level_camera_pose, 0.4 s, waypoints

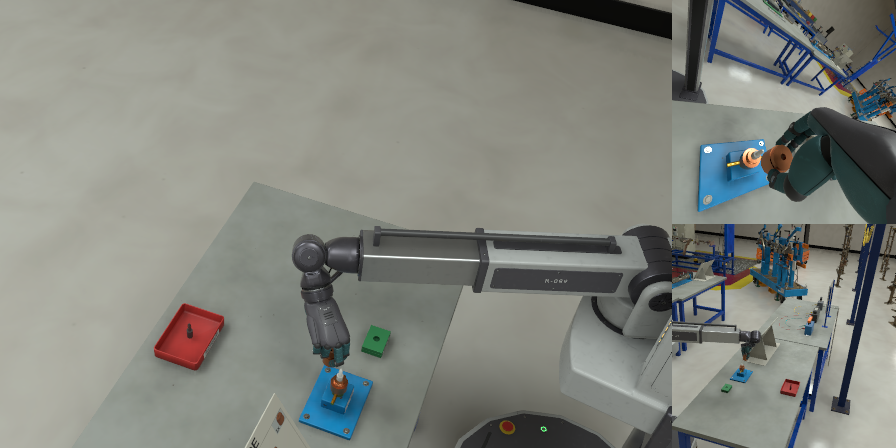R 103 1386 1037, -1 100 0, 45 0 -89, 30, tips 15 23 122, 24 68 123, 6 67 122, -8 29 64, -17 31 56. Camera 2378, 6 70 72, 100 -8 0
R526847509499600500545500411030t500500500i500500500m500500500r500500500l500500500

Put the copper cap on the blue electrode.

R530849508500600500558500418014t503526491i498485497m500488496r500500498l501500501
